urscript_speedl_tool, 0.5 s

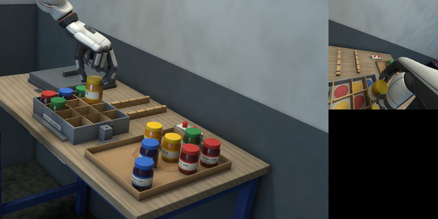R -171 502 1448, 5 100 -1, 100 -5 -9, 44, tips 22 33 177, 34 97 178, 9 98 178, -14 61 80, -31 59 72. Base. Camera 690, 4 38 93, 99 -12 0

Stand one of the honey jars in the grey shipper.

speedl(in_tool([0.120, -0.139, 0.038, 0.00, 0.00, 0.00]), a=5)
rq_move(201)
set_thumb([0.000, 0.000, 0.000])
set_index([0.000, 0.000, 0.000])
set_middle([0.000, 0.000, 0.000])
set_ring([0.000, 0.000, 0.000])
set_little([0.000, 0.000, 0.000])
set_base([0.000, 0.000, 0.000])
